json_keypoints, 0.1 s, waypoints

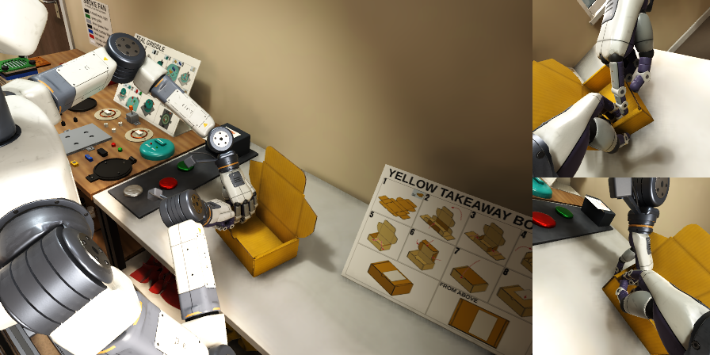R 428 45 857, 13 7 -99, 91 40 14, 0, tips 33 78 94, 28 116 119, 5 40 64, -10 37 59, -22 38 54. L 516 89 831, 0 0 -100, 0 100 0, 12, tips 13 -31 124, 21 -57 124, 4 -58 125, -13 -57 122, -27 -60 109. Base. Camera 72 -609 1575, 50 64 -59, 81 -58 6
{"right": {"points": [413.2, 35.8, 975.7, 419.2, 40.8, 855.6, 437.3, 48.7, 858.5], "thumb": [33.0, 77.7, 94.2], "index": [28.2, 115.6, 119.4], "middle": [5.1, 40.3, 64.0], "ring": [-9.8, 37.4, 58.8], "little": [-22.0, 37.7, 54.4]}, "left": {"points": [516.1, 89.1, 950.6, 516.2, 104.6, 830.5, 516.2, 73.1, 830.6], "thumb": [12.8, -31.0, 124.5], "index": [20.8, -56.8, 124.1], "middle": [4.0, -58.3, 124.6], "ring": [-12.9, -57.2, 121.6], "little": [-27.4, -60.2, 109.1]}, "base": [0.0, 0.0, 0.000]}

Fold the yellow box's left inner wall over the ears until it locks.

{"right": {"points": [421.0, 40.5, 960.6, 419.1, 39.5, 840.2, 437.3, 47.6, 841.5], "thumb": [33.0, 77.8, 95.1], "index": [27.2, 86.6, 126.4], "middle": [5.1, 40.3, 63.9], "ring": [-9.8, 37.4, 58.6], "little": [-21.2, 36.8, 55.3]}, "left": {"points": [518.4, 88.1, 951.1, 517.9, 112.9, 831.0, 517.7, 62.4, 831.2], "thumb": [13.8, -23.0, 124.5], "index": [20.8, -67.8, 125.1], "middle": [4.0, -68.3, 125.6], "ring": [-12.8, -69.2, 121.6], "little": [-27.4, -71.1, 109.1]}, "base": [0.0, -0.1, 0.000]}
